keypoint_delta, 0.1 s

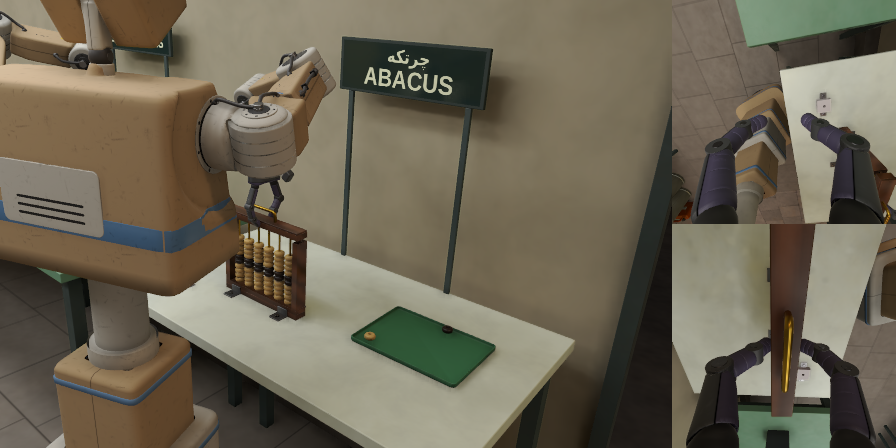R -153 487 1314, 0 100 1, -64 1 -77, 27, tips 0 -20 146, 0 23 147. L -558 428 1376, 0 100 0, 73 0 69, 39, tips 0 28 146, 0 -28 147. Base. Camera 712, 2 35 94, 100 -4 0

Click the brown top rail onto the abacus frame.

R500508500490500490509500513t500525489i500461480 L500500500497500497503500503t500499500i500500500
